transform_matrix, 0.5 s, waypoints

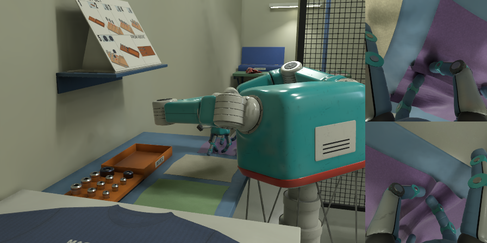R 533 -101 10, 0 0 -100, -92 -40 0, 6, tips 0 -11 119, 84 0 118, 0 8 117, -85 0 117. L 416 46 11, -1 -1 -100, 92 40 -1, 16, tips 0 16 120, 93 0 111, 0 -13 120, -93 0 111. Base. Camera -841 983 488, 84 -50 -22, -51 -86 -1
right matrix: 0.400 -0.916 0.002 0.533 -0.916 -0.400 -0.003 -0.101 0.004 0.000 -1.000 0.010; gripper: 0.006; thumb: 0.000 -0.011 0.119; index: 0.084 0.000 0.118; middle: 0.000 0.008 0.117; ring: -0.085 0.000 0.117
left matrix: -0.403 0.915 -0.006 0.416 0.915 0.403 -0.009 0.046 -0.006 -0.009 -1.000 0.011; gripper: 0.016; thumb: 0.000 0.016 0.120; index: 0.093 0.000 0.111; middle: 0.000 -0.013 0.120; ring: -0.093 0.000 0.111
base: 0.000 0.000 0.000

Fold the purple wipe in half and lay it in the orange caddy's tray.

right matrix: 0.400 -0.917 0.002 0.533 -0.917 -0.400 -0.004 -0.101 0.004 0.000 -1.000 0.009; gripper: 0.000; thumb: 0.000 -0.007 0.119; index: 0.075 0.000 0.122; middle: 0.000 0.006 0.119; ring: -0.077 0.000 0.121
left matrix: -0.404 0.915 -0.006 0.416 0.915 0.404 -0.009 0.046 -0.005 -0.009 -1.000 0.009; gripper: 0.015; thumb: 0.000 0.015 0.121; index: 0.095 0.000 0.109; middle: 0.000 -0.011 0.121; ring: -0.095 0.000 0.110
